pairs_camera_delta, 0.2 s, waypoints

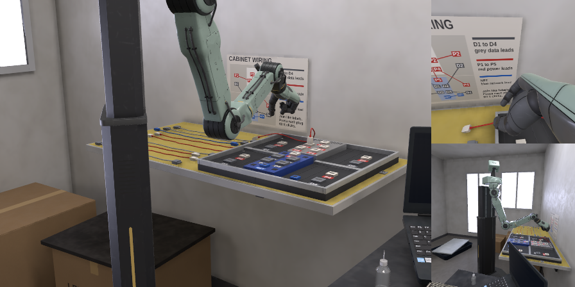R 246 -126 2087, -23 68 69, 89 -13 43, 15, tips 20 32 149, 20 81 150, 8 52 90, -14 48 80. Base. Camera 531, -2 -97 -24

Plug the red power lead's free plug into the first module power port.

position x=-8 y=+1 z=+27 rotation rx=-0.2 ry=-9.0 rz=-2.0 grip=-1 thumb thumb_x=+0 thumb_y=+1 thumb_z=+0 index index_x=+0 index_y=+0 index_z=+0 middle middle_x=+0 middle_y=+0 middle_z=+0 ring ring_x=+0 ring_y=+0 ring_z=+0 | base forward=+0 left=+0 turn_left=+0.0
